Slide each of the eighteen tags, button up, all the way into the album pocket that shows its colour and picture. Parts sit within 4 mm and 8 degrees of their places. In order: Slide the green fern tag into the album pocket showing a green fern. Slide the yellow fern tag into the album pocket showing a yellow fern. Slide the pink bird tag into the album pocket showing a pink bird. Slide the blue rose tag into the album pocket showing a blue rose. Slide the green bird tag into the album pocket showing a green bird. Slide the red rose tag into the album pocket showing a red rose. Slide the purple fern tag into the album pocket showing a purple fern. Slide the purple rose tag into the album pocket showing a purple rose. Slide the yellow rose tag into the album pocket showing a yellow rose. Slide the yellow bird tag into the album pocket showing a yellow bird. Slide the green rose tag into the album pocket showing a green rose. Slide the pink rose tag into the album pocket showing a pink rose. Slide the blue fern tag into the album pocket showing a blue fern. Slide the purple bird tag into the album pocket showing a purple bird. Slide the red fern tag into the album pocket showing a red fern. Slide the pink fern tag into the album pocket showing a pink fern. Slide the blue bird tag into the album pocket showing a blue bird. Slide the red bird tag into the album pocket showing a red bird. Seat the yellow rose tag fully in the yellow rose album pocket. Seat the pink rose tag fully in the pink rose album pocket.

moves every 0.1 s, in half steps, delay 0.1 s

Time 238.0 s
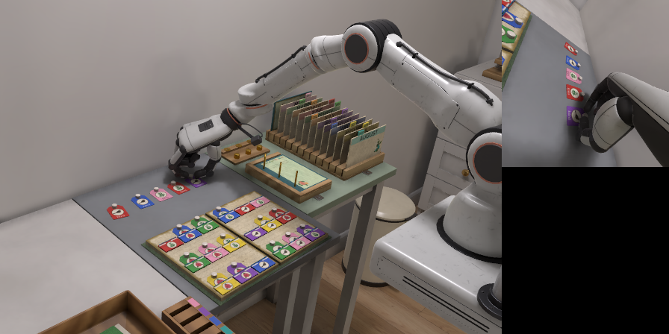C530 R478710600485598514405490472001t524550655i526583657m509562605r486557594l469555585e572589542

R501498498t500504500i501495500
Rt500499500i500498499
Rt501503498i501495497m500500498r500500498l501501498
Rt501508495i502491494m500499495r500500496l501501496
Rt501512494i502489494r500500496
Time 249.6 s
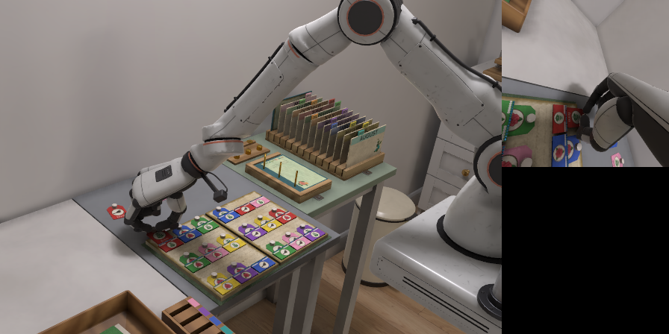C530 R464706528493597522402498478000t524553654i526580657m510564589r486561579l469560572e560563504

R518500484497500496500
R520502484497500496500
R520502484497500496500
R518500487
R514502492496500498500
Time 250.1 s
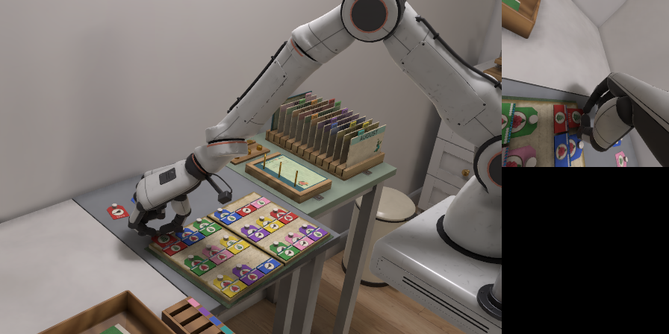C530 R467706525495598520402499478000t524554653i526581658m510564589r486561579l469560572e561561503

R510502494t502510495i502487493
hold
hold
R505500498
hold
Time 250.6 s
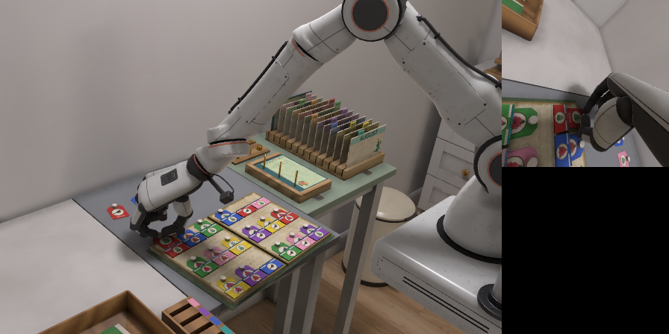C530 R468706524496598519402500478000t524554653i526581658m510564589r486561579l469560572e561560502

hold
hold
hold
R497498505
R492498511
